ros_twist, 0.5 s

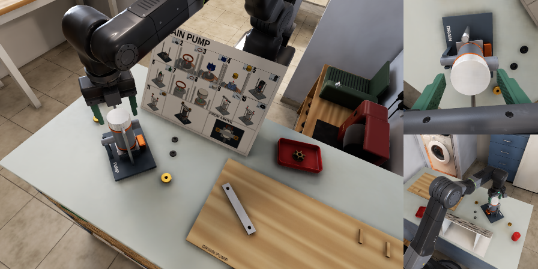R 698 -193 177, 0 0 -100, -81 59 0, 74. Base. Camera 962 153 646, -55 -22 -80, -48 88 9

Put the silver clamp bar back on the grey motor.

twist: {linear: {x: 0.000, y: 0.100, z: 0.100}, angular: {x: 0.00, y: 0.00, z: 0.00}}
gripper: {position: 0.074}
cmd_vel: {linear: {x: 0.000, y: 0.000}, angular: {z: 0.000}}
